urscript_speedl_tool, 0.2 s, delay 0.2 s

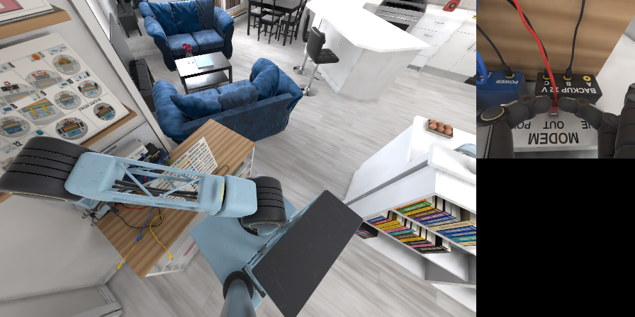R -749 922 288, -43 88 23, -56 -5 -83, 7, tips 0 -18 158, 30 120 161, 0 13 160, -30 118 163. Base. Camera 1899, 0 84 54, 100 0 0

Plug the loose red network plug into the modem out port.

speedl(in_tool([-0.019, 0.000, 0.012, -0.08, 0.03, -0.10]), a=5)
rq_move(255)
set_thumb([0.000, 0.000, 0.000])
set_index([0.000, 0.000, 0.000])
set_middle([0.000, 0.000, 0.000])
set_ring([0.000, 0.000, 0.000])
set_base([0.000, 0.000, 0.00])
